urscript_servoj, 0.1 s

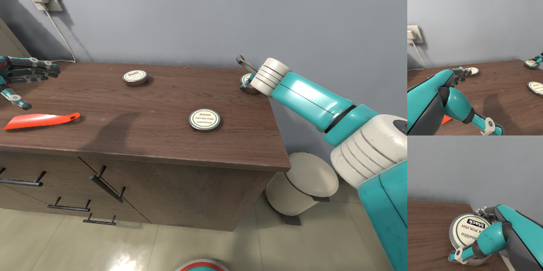R joints 93 22 -79 61 24 -53 108, 594 -96 832, 59 34 -73, 71 -65 27, 63, tips 11 -10 80, 14 65 83, 3 73 82, -9 73 79, -18 69 67. L joints 23 65 32 100 101 -78 35, 359 292 925, 23 -77 -59, -97 -20 -11, 63, tips 10 18 76, 14 -80 76, 3 -80 77, -8 -80 74, -19 -76 62. Torso joints 176. Camera 152 8 1062, 66 6 -75, 9 -100 0
servoj([1.6221, 0.3778, -1.3852, 1.0698, 0.4262, -0.9181, 1.8886]) # right
rq_move(0) # right
set_thumb([0.011, -0.010, 0.080]) # right
set_index([0.014, 0.065, 0.083]) # right
set_middle([0.003, 0.073, 0.082]) # right
set_ring([-0.009, 0.073, 0.079]) # right
set_little([-0.018, 0.069, 0.067]) # right
servoj([0.4075, 1.1412, 0.5671, 1.7501, 1.7628, -1.3566, 0.6089]) # left
rq_move(0) # left
set_thumb([0.010, 0.018, 0.076]) # left
set_index([0.014, -0.080, 0.076]) # left
set_middle([0.003, -0.080, 0.077]) # left
set_ring([-0.008, -0.080, 0.074]) # left
set_little([-0.019, -0.076, 0.062]) # left
set_torso([0.176])

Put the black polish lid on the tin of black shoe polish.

servoj([1.6269, 0.3676, -1.3768, 1.0307, 0.4672, -0.9018, 1.8559]) # right
rq_move(41) # right
set_thumb([0.009, -0.004, 0.081]) # right
set_index([0.013, 0.064, 0.084]) # right
set_middle([0.003, 0.066, 0.083]) # right
set_ring([-0.009, 0.070, 0.080]) # right
set_little([-0.018, 0.070, 0.067]) # right
set_thumb([0.010, 0.018, 0.075]) # left
set_index([0.014, -0.079, 0.076]) # left
set_little([-0.019, -0.078, 0.060]) # left
